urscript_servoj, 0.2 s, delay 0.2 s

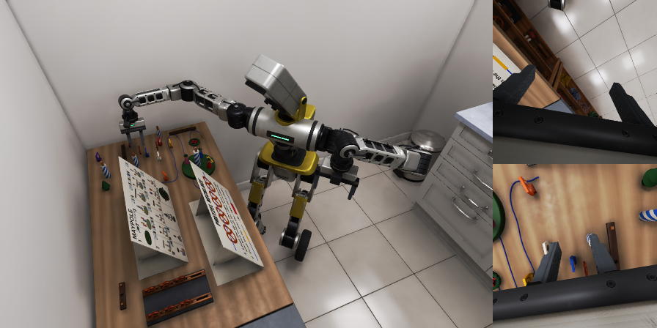R joints 81 107 -79 70 -72 89 -82, 248 -665 152, 24 18 -96, 71 -70 4, 43. L joints 132 66 -93 121 124 -110 61, 299 260 314, 0 0 -100, 0 100 0, 110. Torso joints 344. Base. Camera 1042 267 1147, -64 -29 -72, -41 91 -1
servoj([1.4221, 1.8709, -1.3765, 1.2193, -1.2609, 1.5508, -1.4374]) # right
rq_move(156) # right
servoj([2.3099, 1.1437, -1.6296, 2.1064, 2.1708, -1.9236, 1.0653]) # left
rq_move(0) # left
set_torso([0.344])
set_base([0.000, 0.000, 0.0000])

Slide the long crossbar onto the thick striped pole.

servoj([1.2858, 1.6222, -1.3700, 0.8591, -1.5252, 1.4283, -1.5435]) # right
rq_move(177) # right
servoj([2.3105, 1.1431, -1.6294, 2.1057, 2.1718, -1.9242, 1.0655]) # left
set_base([0.000, 0.000, -0.0003])
